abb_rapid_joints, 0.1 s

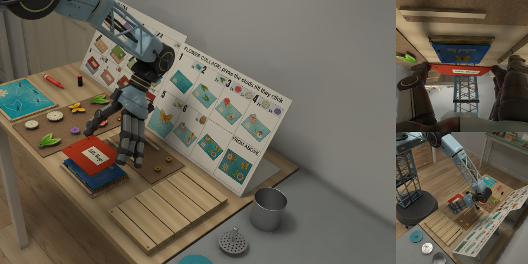R joints 5 79 5 53 -4 86 98, 759 -26 906, -62 5 -79, -13 -99 5, 142, tips 0 -84 176, 30 108 170, 0 81 179, -30 95 176. Torso joints 702. Base. Camera 110 -757 1666, 67 45 -59, 61 -79 10
MoveAbsJ [5.0,78.7,5.5,53.2,-3.9,86.4,98.2], vmax, fine, tool0;
g_MoveTo 142.0;
Set_thumb [0.0,-84.4,176.5];
Set_index [30.3,107.8,170.4];
Set_middle [0.0,80.9,178.9];
Set_ring [-30.3,94.6,175.8];
Set_torso [701.7];
Set_base [0.0,0.0,0.0];

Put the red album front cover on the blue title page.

MoveAbsJ [5.8,82.8,6.1,47.3,-3.0,90.2,97.0], vmax, fine, tool0;
g_MoveTo 127.2;
Set_thumb [0.0,-72.0,179.4];
Set_index [30.3,108.9,169.9];
Set_middle [0.0,62.6,182.3];
Set_ring [-30.3,94.7,175.8];
Set_base [0.1,0.0,0.0];
